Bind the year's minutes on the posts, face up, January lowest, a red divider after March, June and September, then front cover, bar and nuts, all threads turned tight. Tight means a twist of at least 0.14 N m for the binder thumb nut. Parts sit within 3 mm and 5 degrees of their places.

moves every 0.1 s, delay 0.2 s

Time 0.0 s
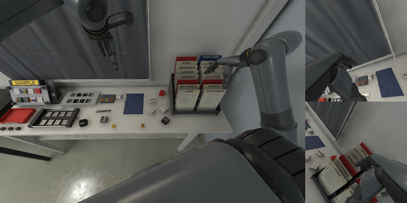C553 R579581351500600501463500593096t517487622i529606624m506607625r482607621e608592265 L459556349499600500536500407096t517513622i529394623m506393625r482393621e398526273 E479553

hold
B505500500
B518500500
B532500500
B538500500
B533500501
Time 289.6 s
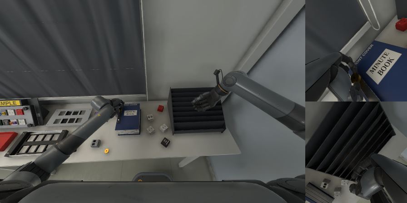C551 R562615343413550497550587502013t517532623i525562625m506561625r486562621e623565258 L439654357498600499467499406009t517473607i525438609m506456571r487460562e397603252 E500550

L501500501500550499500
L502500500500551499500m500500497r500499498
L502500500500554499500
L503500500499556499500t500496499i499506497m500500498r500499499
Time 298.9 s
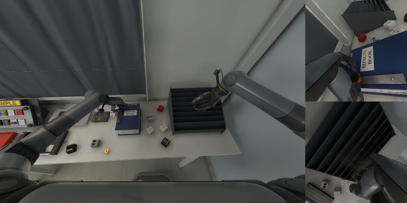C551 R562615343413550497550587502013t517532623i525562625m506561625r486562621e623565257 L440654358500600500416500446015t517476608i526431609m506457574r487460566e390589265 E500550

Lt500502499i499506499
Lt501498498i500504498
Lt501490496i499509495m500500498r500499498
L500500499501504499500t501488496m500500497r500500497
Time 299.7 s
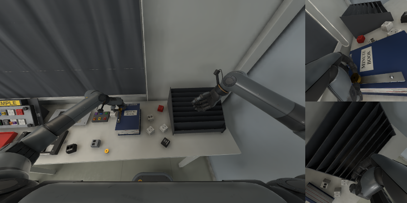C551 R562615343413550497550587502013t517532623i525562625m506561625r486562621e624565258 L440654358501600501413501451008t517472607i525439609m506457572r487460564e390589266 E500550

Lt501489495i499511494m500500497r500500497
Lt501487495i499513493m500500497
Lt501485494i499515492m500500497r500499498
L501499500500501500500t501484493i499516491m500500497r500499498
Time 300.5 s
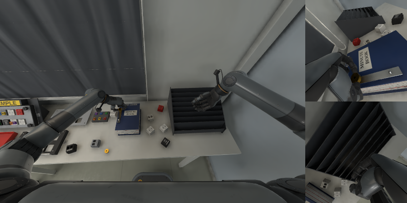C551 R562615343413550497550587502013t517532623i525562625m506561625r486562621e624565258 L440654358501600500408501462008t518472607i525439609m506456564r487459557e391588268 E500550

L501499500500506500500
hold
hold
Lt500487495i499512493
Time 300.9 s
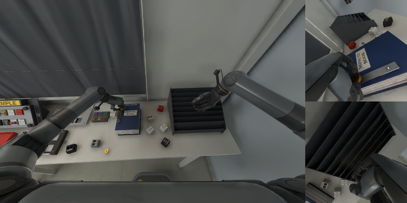C551 R562615343413550497550587502013t517532623i525562625m506561625r486562621e624565257 L440654358501600501404501473009t518472607i525439609m506455563r487458557e393588271 E500550

Lt500496498i500504498
L501499500500501501500t500501500i500499500
hold
Lt499502500i500499500
Lt499502500i500498500
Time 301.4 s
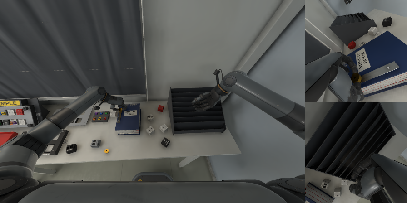C551 R562615343413550497550587502013t517532623i525562625m506561625r486562621e624565258 L441653358500600501404501474011t519473608i525437609m506455563r487458557e393588271 E500550

Lt500505500i501493500m500500502r500501501
Lt499508499i501491500m500501506r500501505
Lt499507499i501494500m500502507r500501505
Lt499501500m500501507r500501506
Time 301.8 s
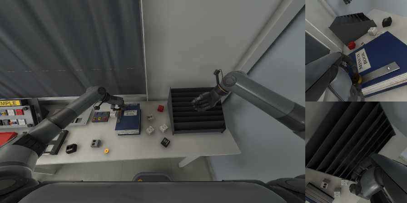C551 R562615343413550497550587502013t517532623i525562625m506561625r486562621e623565258 L441653358500600501403500474017t518478608i526432609m506455564r487458558e393588271 E500550

Lt500498500m500500505r500501505
Lm500499504
Lr500500502
Lt500499500
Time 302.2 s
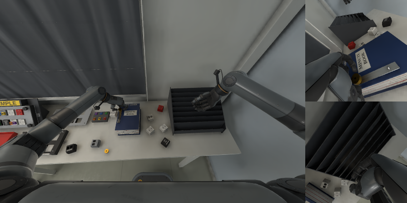C551 R562615343413550497550587502013t517532623i525562625m506561625r486562621e623565257 L441653358500600500403500474022t517481608i526428609m506457573r487460565e393588271 E500550

L500498499
L500493499
L499487499
L499482493
L497480485
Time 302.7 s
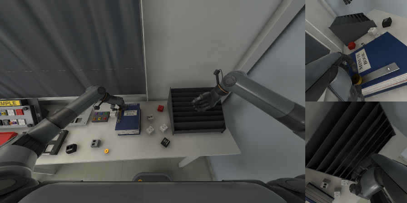C551 R562615343413550497550587502013t517532623i525562625m506561625r486562621e623565257 L441652358500600500403500474021t518480608i526428609m506456575r487460566e392587271 E500550

L494484473
L491489462499499500500
L490495454
L489498450
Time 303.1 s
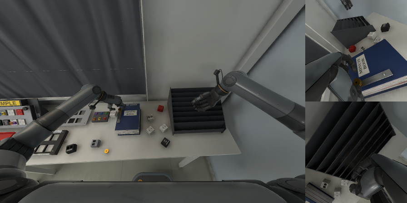C551 R562615343413550497550587502013t517532623i525562625m506561625r486562621e623565257 L439645351500600501403500474021t518480608i526428609m506456575r487460566e387584265 E500550

L490500450499499500500
L490500451
L489501451e486468462
L489502451500499500500e488461463
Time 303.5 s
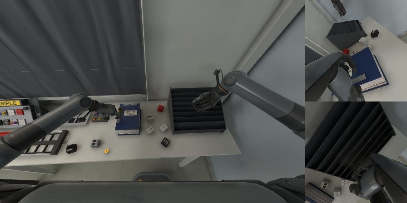C551 R562615343413550497550587502013t517532623i525562625m506561625r486562621e624565258 L435643331500600500404500472021t518480608i526428609m506456575r487460566e378576247 E500550

L490506454
L491513457
L492524464
L494534470499499500500
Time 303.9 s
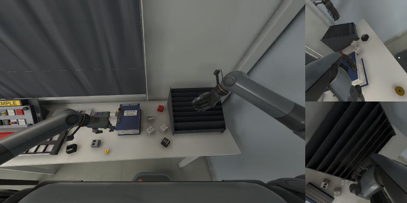C551 R562615343413550497550587502013t517532623i525562625m506561625r486562621e623565258 L430644310500600501404500471021t518480608i526428609m506456575r487460566e373561231 E500550

L495538477
L496538483
L497534489
L499529494
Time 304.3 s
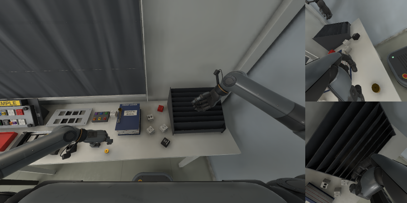C551 R562615343413550497550587502013t517532623i525562625m506561625r486562621e623565258 L427657296500600500404500470021t518480608i526428609m506456575r487460566e373562224 E500550

L500520498
L500511499
L500505499
L500501500
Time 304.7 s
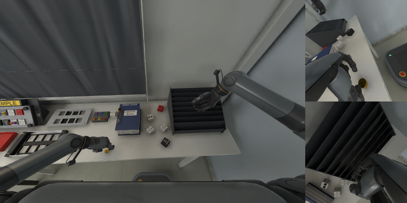C551 R562615343413550497550587502013t517532623i525562625m506561625r486562621e623565258 L427670293500600500404500471021t518480608i526428609m506456575r487460566e376570222 E500550

hold
hold
hold
L500505500
L499510501
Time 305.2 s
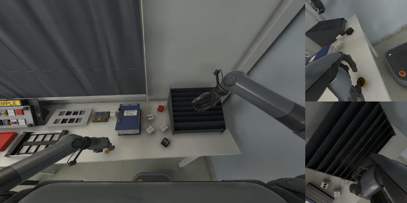C551 R562615343413550497550587502013t517532623i525562625m506561625r486562621e623565258 L427671293500600500404500471021t518480608i526428609m506456575r487460566e376571222 E500550

L498513501
L499513501500499500500t500497500i500503500
L500510500t500495500i500505500
L500507500i500505500
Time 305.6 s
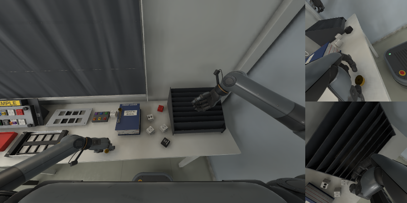C551 R562615343413550497550587502013t517532623i525562625m506561625r486562621e623565258 L426674293500600500404500471021t518480608i526428609m506456575r487460566e377574223 E500550

Li500505500
Lt500498500i500505500
Lt500498500i500505500
Lt500497500i500505500
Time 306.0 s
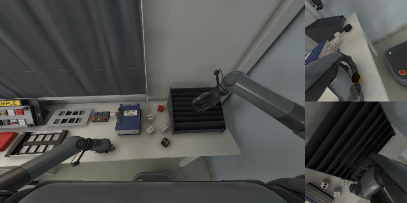C551 R562615343413550497550587502013t517532623i525562625m506561625r486562621e623565258 L426678293500600500405500470014t518475608i526434609m506456575r487460566e378577223 E500550

Lt500500499i500501499
Lt500497499i500503498m500500499r500500499
L500496499t501494497i500506496m500500497r500500497
L500491500t501493498
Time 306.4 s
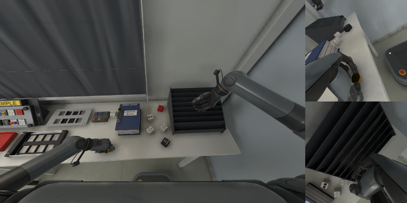C551 R562615343413550497550587502013t517532623i525562625m506561625r486562621e623565258 L426678293500600500405500470011t517474608i525438610m506456575r487460566e378577223 E500550

L500482501t501493498i500508497m500500497r500500497
L501473501m500500497r500500497
L501463503m500500497r500500497
L502457506500501500500m500500497r500500497
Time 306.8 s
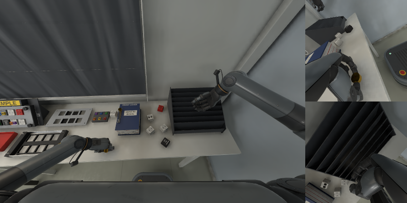C551 R562615343413550497550587502013t517532623i525562625m506561625r486562621e624565257 L426674294500600500405500470009t517472607i525438608m506456571r487460563e377573222 E500550

L505457513500502500500
L508463520500502500500m500500497r500499497
L511474531499503500500
L513486539499503500500m500500497
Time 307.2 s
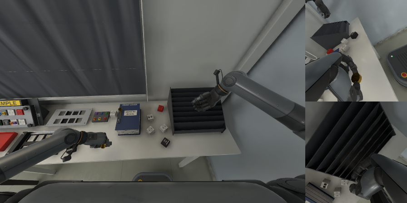C551 R562615343413550497550587502013t517532623i525562625m506561625r486562621e623565258 L427656297499600500404499471009t517472608i525438609m506456568r487460559e373561224 E500550

L516495546500504499500r500499499
L518499550500504499500
L519497551500504500500
L518494549501504500500
